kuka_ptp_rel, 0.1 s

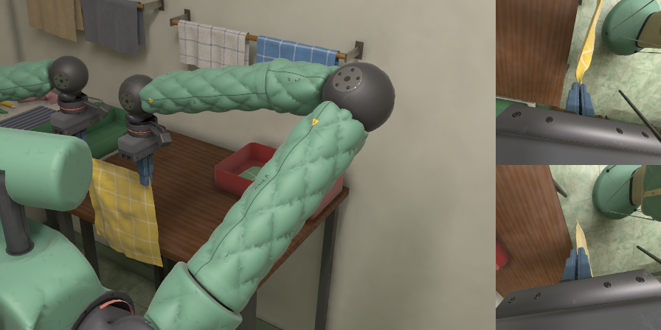R joints 132 19 -99 122 -53 75 4, 460 112 236, 0 0 -100, -100 -1 0, 2. L joints 134 74 -103 136 119 -101 -25, 460 331 235, 1 0 -100, -100 -2 -1, 2. Torso joints 456. Camera -357 -710 903, 73 48 -48, 56 -83 2

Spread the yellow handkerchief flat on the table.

R: PTP_REL {A1 -0.83, A2 -0.19, A3 -0.57, A4 0.34, A5 -0.40, A6 -0.67, A7 0.12}
R: GRIP(2.9)
L: PTP_REL {A1 -0.88, A2 0.16, A3 -0.74, A4 0.34, A5 -0.75, A6 0.53, A7 0.17}
L: GRIP(3.0)
